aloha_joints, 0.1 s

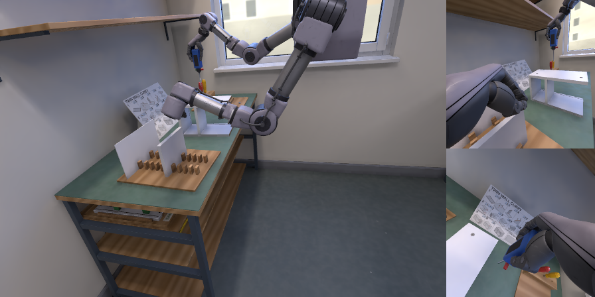R joints 55 15 77 15 -95 -4, 680 -381 1221, 0 1 -100, 100 2 0, 36, tips 15 21 124, 23 72 125, 5 72 125, -13 71 122, -32 67 109. L joints 23 5 92 64 -76 -22, 584 98 1057, -3 -66 -75, -76 50 -42, 0, tips 14 -38 123, 20 -48 125, 5 -50 124, -11 -51 122, -37 -88 109. Torso joints 577. Base. Camera 90 1037 1417, 29 -83 -47, -96 -27 -11
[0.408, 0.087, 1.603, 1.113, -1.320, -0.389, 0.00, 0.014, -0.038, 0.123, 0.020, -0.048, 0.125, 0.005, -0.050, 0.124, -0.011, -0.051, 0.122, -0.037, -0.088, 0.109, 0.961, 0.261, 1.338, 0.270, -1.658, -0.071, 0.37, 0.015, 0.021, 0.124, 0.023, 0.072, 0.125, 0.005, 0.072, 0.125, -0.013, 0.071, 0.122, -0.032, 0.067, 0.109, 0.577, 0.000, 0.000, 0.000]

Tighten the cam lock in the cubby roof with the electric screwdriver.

[0.410, 0.087, 1.602, 1.113, -1.320, -0.390, 0.00, 0.015, -0.042, 0.122, 0.020, -0.051, 0.125, 0.005, -0.049, 0.125, -0.012, -0.051, 0.122, -0.037, -0.088, 0.109, 0.993, 0.148, 1.276, 0.161, -1.623, -0.057, 0.22, 0.018, 0.060, 0.109, 0.021, 0.049, 0.118, 0.005, 0.059, 0.121, -0.013, 0.063, 0.120, -0.033, 0.067, 0.109, 0.577, 0.000, 0.000, 0.000]
